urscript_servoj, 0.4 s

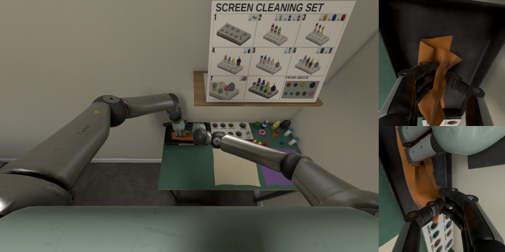R joints 38 27 -74 96 -7 -68 83, 597 -53 90, 67 0 -75, 75 0 67, 0, tips 0 -5 143, 23 4 145, 0 11 148, -23 4 145. L joints 74 7 -114 51 -52 6 -41, 617 50 28, 5 -14 -99, 100 0 5, 15, tips 0 16 145, 23 -16 147, 0 -17 146, -23 -16 147. Torso joints 870. Base. Head 0 54. Camera 129 -1 787, 58 0 -81, 0 -100 0
servoj([0.6554, 0.4685, -1.2971, 1.6690, -0.1250, -1.1950, 1.4446]) # right
rq_move(255) # right
set_thumb([0.000, -0.005, 0.143]) # right
set_index([0.023, 0.004, 0.145]) # right
set_middle([0.000, 0.011, 0.148]) # right
set_ring([-0.023, 0.004, 0.145]) # right
servoj([1.2890, 0.1141, -1.9873, 0.8915, -0.9025, 0.0974, -0.7121]) # left
rq_move(224) # left
set_thumb([0.000, 0.016, 0.145]) # left
set_index([0.023, -0.016, 0.147]) # left
set_middle([0.000, -0.017, 0.146]) # left
set_ring([-0.023, -0.016, 0.147]) # left
set_torso([0.870])
set_base([0.000, 0.000, 0.0000])
set_head([0.0013, 0.9482])

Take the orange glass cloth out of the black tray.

set_thumb([0.000, -0.002, 0.142]) # right
set_middle([0.000, 0.003, 0.145]) # right
set_ring([-0.023, 0.003, 0.145]) # right
servoj([1.2892, 0.1205, -1.9849, 0.9068, -0.9027, 0.0896, -0.7072]) # left
rq_move(253) # left
set_thumb([0.000, 0.007, 0.145]) # left
set_index([0.023, -0.008, 0.147]) # left
set_middle([0.000, -0.011, 0.146]) # left
set_ring([-0.023, -0.008, 0.147]) # left
set_base([0.000, 0.000, 0.0001])
